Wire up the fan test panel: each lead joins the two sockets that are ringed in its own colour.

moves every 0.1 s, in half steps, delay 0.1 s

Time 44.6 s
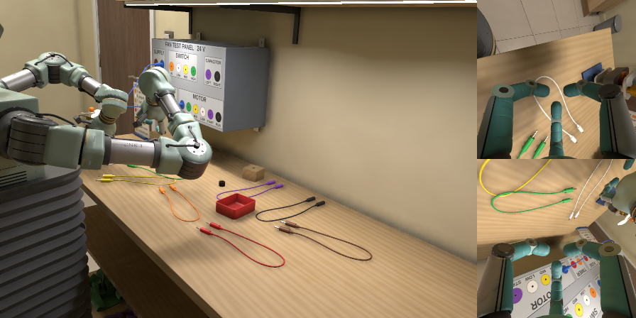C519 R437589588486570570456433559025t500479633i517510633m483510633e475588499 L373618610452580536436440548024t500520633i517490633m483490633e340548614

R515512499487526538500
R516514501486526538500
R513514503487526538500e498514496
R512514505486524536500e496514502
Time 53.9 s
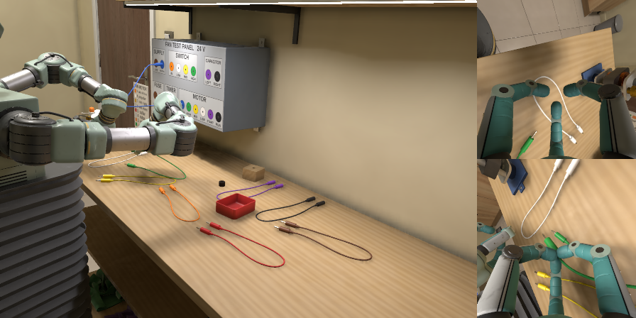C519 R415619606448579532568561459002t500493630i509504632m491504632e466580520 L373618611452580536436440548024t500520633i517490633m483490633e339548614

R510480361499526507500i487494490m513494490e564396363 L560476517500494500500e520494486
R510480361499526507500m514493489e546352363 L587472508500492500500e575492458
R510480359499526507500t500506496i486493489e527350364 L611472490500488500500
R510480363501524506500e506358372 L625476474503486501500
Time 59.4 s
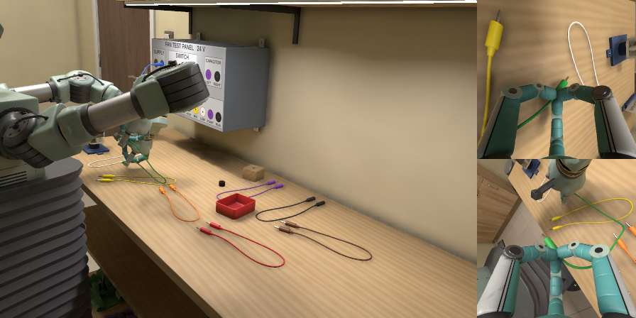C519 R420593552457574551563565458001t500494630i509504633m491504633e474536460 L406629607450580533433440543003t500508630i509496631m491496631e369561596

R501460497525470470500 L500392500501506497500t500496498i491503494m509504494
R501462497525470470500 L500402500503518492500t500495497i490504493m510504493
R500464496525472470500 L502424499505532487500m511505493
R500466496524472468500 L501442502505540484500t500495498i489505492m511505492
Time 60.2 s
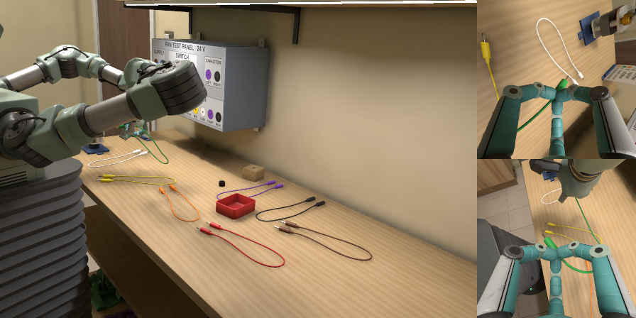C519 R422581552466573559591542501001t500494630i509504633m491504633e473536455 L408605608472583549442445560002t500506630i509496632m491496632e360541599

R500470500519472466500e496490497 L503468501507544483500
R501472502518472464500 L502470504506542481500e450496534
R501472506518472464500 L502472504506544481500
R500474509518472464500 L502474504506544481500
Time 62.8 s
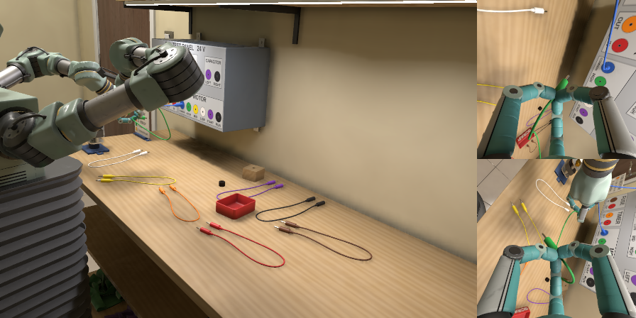C519 R424568559485570569570458557001t500494630i509504633m491504633e471530460 L416589611557568547496446584001t500506629i509496632m491496632e322545619

R499490512505482473500 L507482505505528488500
R497486517508476462500 L512476510505540484500
R496484520509474460500 L512474512506544481500
R496484520508474458500 L515472513506544481500
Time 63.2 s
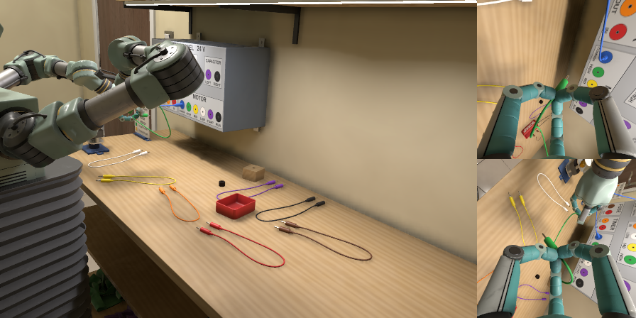C519 R424567561489570570557447562001t500494630i509504633m491504633e471529462 L418586612567563538506444582001t500506629i509496632m491496632e317549621

R498486519506474459500 L520468513507542483500
R498488519505474460500 L522466514507538483500e468528507
R500488518505474460500 L521470512506532486500
R500486518505474460500 L513478509504520489500
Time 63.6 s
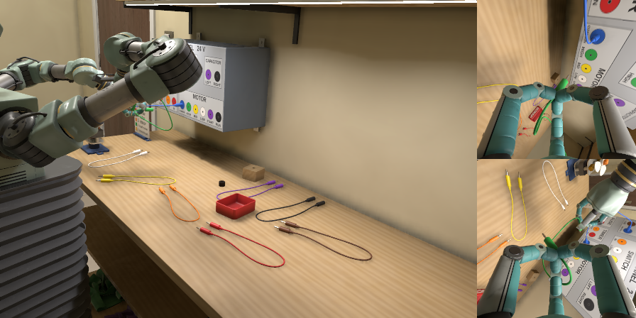C519 R424565565495570571533434567001t500494630i509504633m491504633e470526466 L422581614581555523519439577001t500506629i509496632m491496632e309556623

R500486518504474458500 L506488504502510495500
R498488519504474458500
R498488519502474459500
R498488519502476459500e486482527
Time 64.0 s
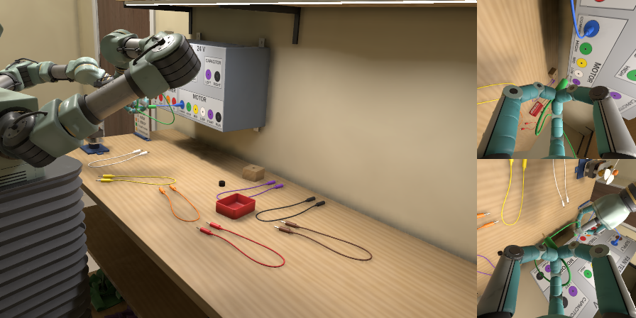C519 R425563568501569572505428569001t500494630i509504633m491504633e469524470 L423579615584552518522438575001t500506629i509496632m491496632e307557624

R498488519499476458500
R498488519499476458500
R498490519497474459500
R498490519497474459500
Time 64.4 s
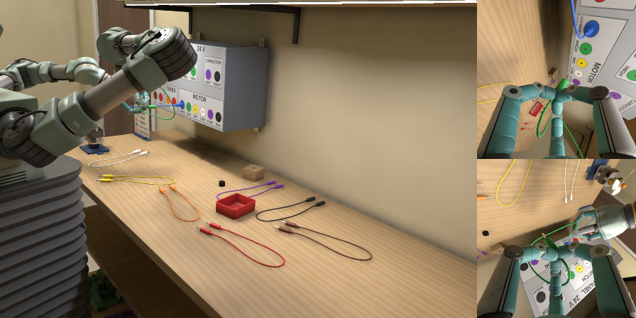C519 R425562572507568573478430568001t500494630i509504633m491504633e466521475 L423579615584552518522438575001t500506629i509496632m491496632e307557624

R498490519497474459500
R499488521497476457500
R499488521495476458500
R499488521495476458500
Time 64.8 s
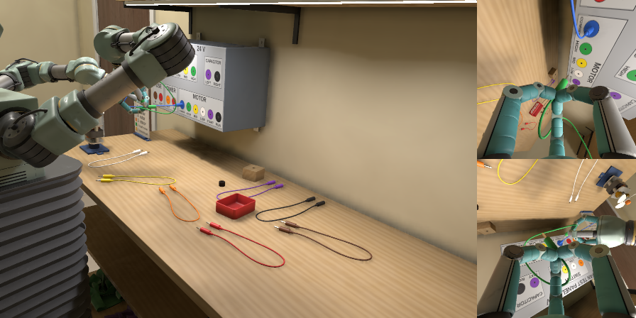C519 R425560576513568573452440564001t500494630i509504633m491504633e464519479 L423579615584552518522438575001t500506629i509496632m491496632e307557624

R498490519493476459500
R499490521493476459500
R499490521491476460500
R499490521490476458500
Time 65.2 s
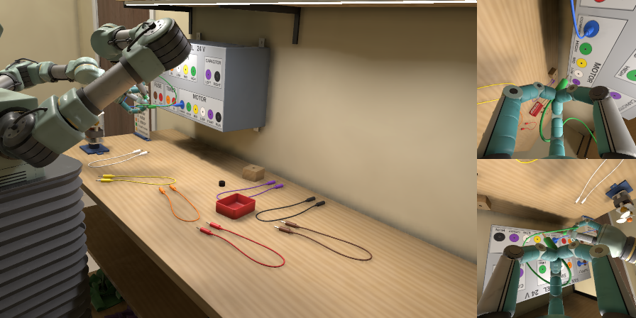C519 R426559579519567572430457558001t500494630i509504633m491504633e462517484 L423579615584552518522438575001t500506629i509496632m491496632e307557624

R497488521490476458500
R497488521489476459500
R497488521489476459500
R499488521487478460500
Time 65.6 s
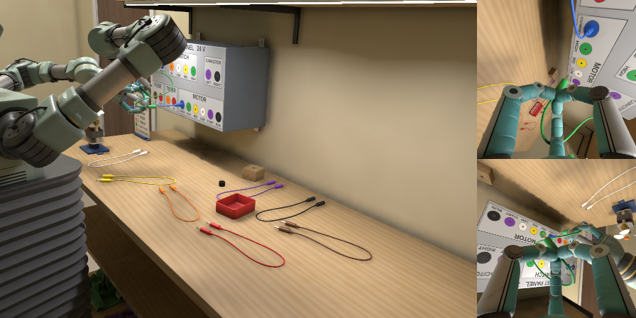C519 R426557583525566571415480549001t500494630i509504633m491504633e459514489 L423579615584552518522438575001t500506629i509496632m491496632e307557624

R499490521487478460500
R500488522485478461500
R500490522485476461500
R499488525485476461500
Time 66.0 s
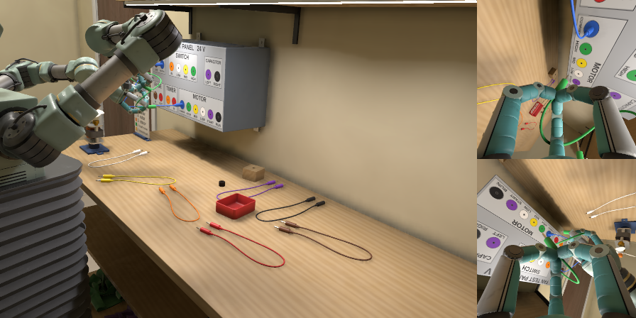C519 R426556587531566569407505537001t500494630i509504633m491504633e455512494 L423579615584552518522438575001t500506629i509496632m491496632e307557624

R499488525483476461500
R499488525483478461500
R499488525481478462500
R499488525480478461500
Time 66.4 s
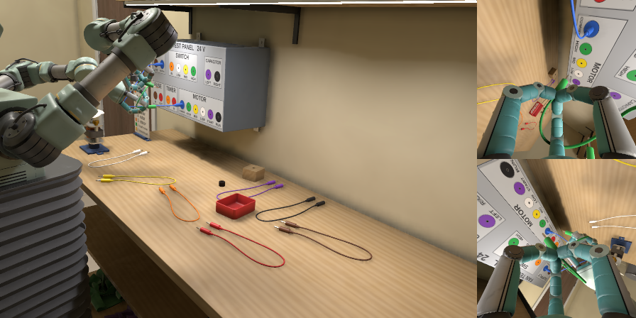C519 R426554592536565567407529522001t500494630i509504633m491504633e452511499 L423579615584552518522438575001t500506629i509496632m491496632e307557624

R500486527480478461500
R501486529479478461500
R500486531480478463500
R500486531478478464500
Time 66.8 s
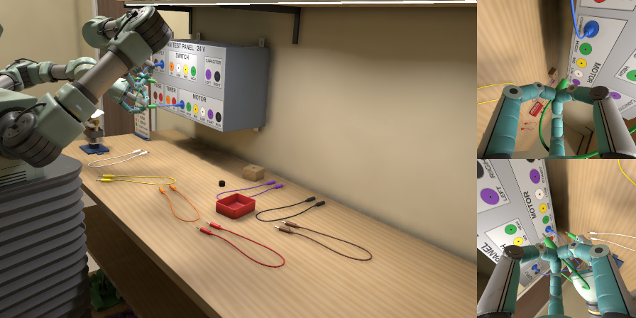C519 R427552597543564564414551506001t500494630i509504633m491504633e448510505 L423579615584552518522438575001t500506629i509496632m491496632e307557624

R501484533478478464500
R500482536476478465500
R501482538476478465500
R501482538478480469500
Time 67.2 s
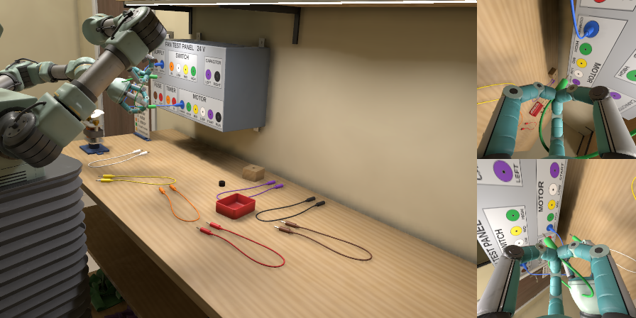C519 R427550603548564561427567487001t500494630i509504633m491504633e443511511 L423579615584552518522438575001t500506629i509496632m491496632e307557624

R500484536480484474500
R501488524488490484500
hold
hold
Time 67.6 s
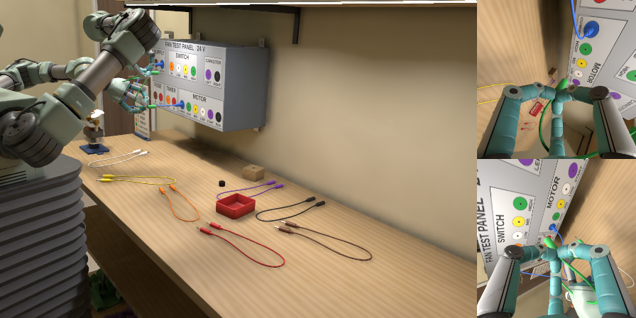C519 R427548609551563558439574473001t500494630i509504633m491504633e439512518 L423579615584552518522438575001t500506629i509496632m491496632e307557624

hold
hold
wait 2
R504496496 L502496495
hold
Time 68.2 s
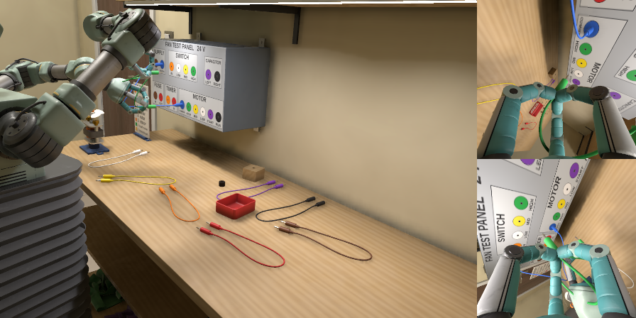C519 R427548609551563558439575473001t500494630i509504633m491504633e439512518 L423579615584552518522438575001t500506629i509496632m491496632e307557624

L504496494
hold
hold
hold
